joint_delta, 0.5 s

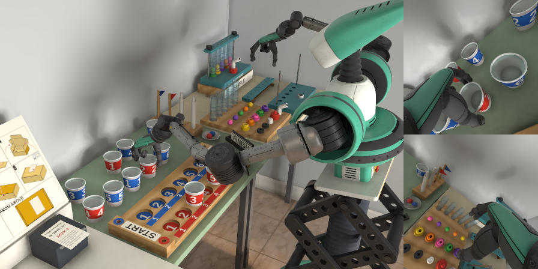R joints 52 93 -29 110 84 -66 20, 491 -422 309, 6 0 -100, 100 0 6, 82, tips 15 -1 124, 24 95 125, 6 95 126, -10 41 66, -22 39 60. L joints 67 28 -63 67 39 -59 39, 685 165 60, 0 1 -100, -100 0 0, 82, tips 15 1 124, 23 -95 126, 6 -96 126, -10 -40 66, -21 -39 60. Torso joints 238. Base. Camera -199 1362 998, 42 -77 -49, -87 -49 2

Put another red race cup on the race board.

R500500500500500500500501t500500500i500500501m500500500r500500500l500500500 L500500500500500500500462t500488500i500511500m500511500r500500500l500500500 B500500500
